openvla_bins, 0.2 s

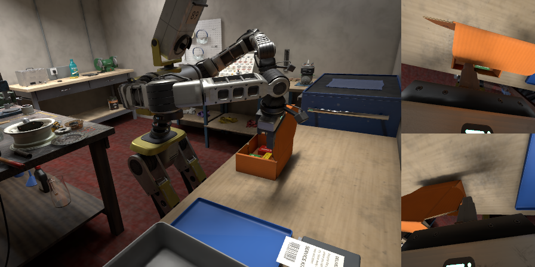R 218 34 767, 12 80 59, -52 56 -65, 0. L 284 -115 985, 19 94 29, -53 34 -77, 0. Base. Camera 508, -6 -93 -37

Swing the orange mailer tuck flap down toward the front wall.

130 128 128 128 127 128 0 143 111 154 133 123 140 0 128 128 128
